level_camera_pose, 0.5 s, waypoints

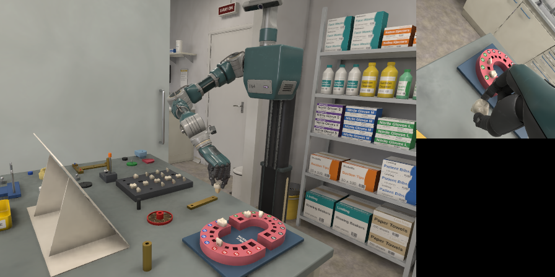R 52 348 877, 1 100 0, 83 -1 -56, 12, tips 15 27 124, 15 63 126, 6 45 63, -10 42 56, -22 41 51. Base. Camera 459, 1 21 98, 100 -4 0
R513587469501600500583499444012t500500500i500500500m500500500r500500500l500500500 B500500500

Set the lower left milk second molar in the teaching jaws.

R531587441501600500563499422000t501509498i502491497
